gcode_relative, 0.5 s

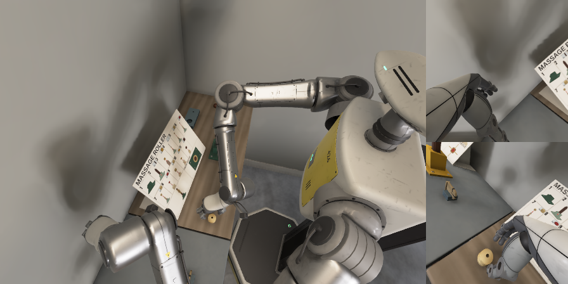R 394 147 63, 0 -1 -100, 86 51 0, 51, tips 13 17 134, 25 85 136, 7 84 135, -11 44 71. L 582 399 340, 0 0 -100, -100 0 0, 104, tips 9 10 133, 25 -112 135, 7 -113 135, -11 -113 131. Base. Camera 302 432 982, 21 -56 -80, -91 -40 4

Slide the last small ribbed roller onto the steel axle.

T1 G91 G1 X-1.4 Y2.0 Z-35.8 A0.6 B0.0 C0.0 S51.4
